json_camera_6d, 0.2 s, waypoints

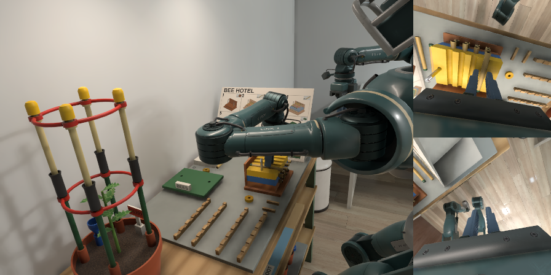R 523 -99 1099, 10 93 36, 77 -31 57, 18. L 211 81 957, 1 90 44, -49 38 -78, 18. Base. Camera 566, -11 -92 -37
{"right": {"position": [0.523, -0.099, 1.099], "rotation": [-0.636, -0.221, 0.740, 0.765, -0.305, 0.566], "gripper": 0.018}, "left": {"position": [0.211, 0.081, 0.957], "rotation": [0.870, 0.204, -0.450, -0.494, 0.385, -0.780], "gripper": 0.018}, "base": [0.000, 0.000, 0.000]}

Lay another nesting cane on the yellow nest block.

{"right": {"position": [0.522, -0.100, 1.100], "rotation": [-0.640, -0.229, 0.733, 0.762, -0.308, 0.570], "gripper": 0.018}, "left": {"position": [0.208, 0.042, 0.973], "rotation": [0.868, 0.208, -0.451, -0.496, 0.373, -0.784], "gripper": 0.026}, "base": [0.000, 0.000, 0.000]}
